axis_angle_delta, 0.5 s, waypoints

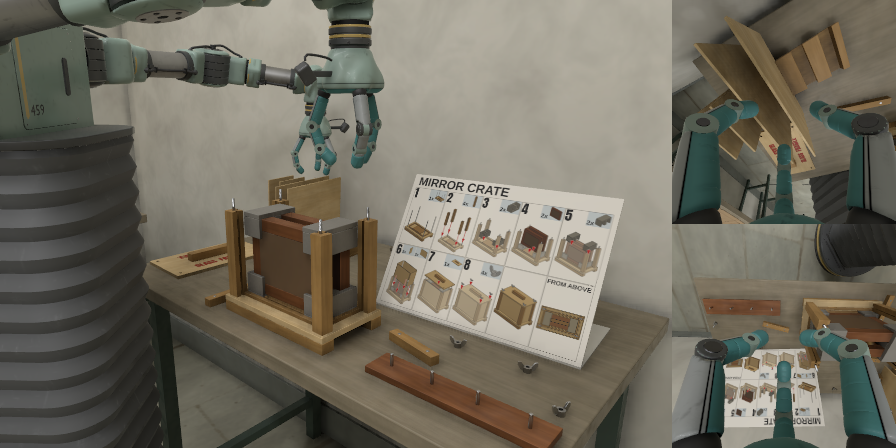R 597 -92 1160, 0 0 -100, -34 94 0, 41, tips 0 -28 146, 25 14 146, -25 14 147. L 489 617 1029, -3 1 -100, 81 -59 -3, 65, tips 0 41 147, 35 -20 146, -35 -20 146. Base. Camera 603 -849 1261, -4 96 -26, 100 4 -1

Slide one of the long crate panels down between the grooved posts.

right position: -0.1 0.0 0.0; gripper: 4.0; thumb: 0.0 0.0 0.0; index: 0.0 0.0 0.0; middle: 0.0 0.0 0.0
left position: 0.1 0.2 0.0; rotation: 0.72 -0.36 -0.60 0.6; gripper: 6.5; thumb: 0.0 -0.1 -0.1; index: 0.0 0.0 0.0; middle: 0.0 0.0 0.0
base: -0.1 0.1 0.0
